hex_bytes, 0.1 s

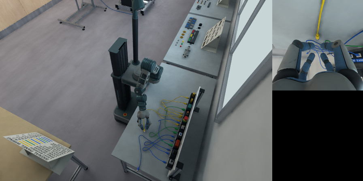R 59 1316 575, 10 74 -66, 77 -48 -42, 34, tips 0 -26 157, 26 0 157, 0 27 157, -26 0 157. Base. Camera 1385, -1 81 59, 100 1 0

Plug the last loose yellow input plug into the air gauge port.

80A7F282B7C67CE7F2C90800800800800800800800800800800800800800800800
